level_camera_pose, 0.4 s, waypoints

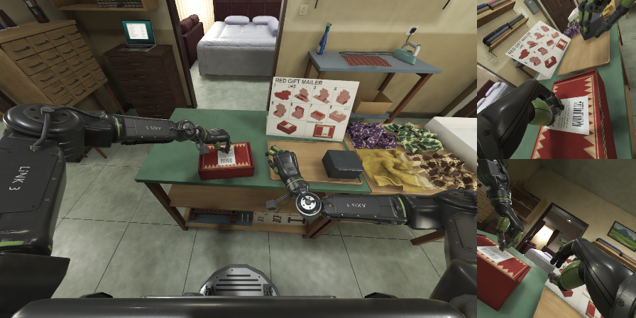R 120 454 402, -24 57 78, -17 -82 55, 15, tips 15 32 124, 24 62 125, 6 62 126, -10 40 66, -21 39 60. L -58 508 492, 17 98 13, -81 22 -54, 0, tips 15 -47 122, 23 -50 125, 7 -48 124, -10 -43 56, -22 -41 51. Base. Head 0 49. Camera 1405, 0 75 66, 100 0 0
R530613350476557578483418555015t500500500i500500500m500500500r500500500l500500500 L485627373517598513419522446000t500500500i500500500m500500500r500500500l500500500 B500500500 E500500

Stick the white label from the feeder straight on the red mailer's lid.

R530614351476558578483418555015r500500499 L486631373518598513419522446000t503479489i496514493m498510494r500499498 B499500500
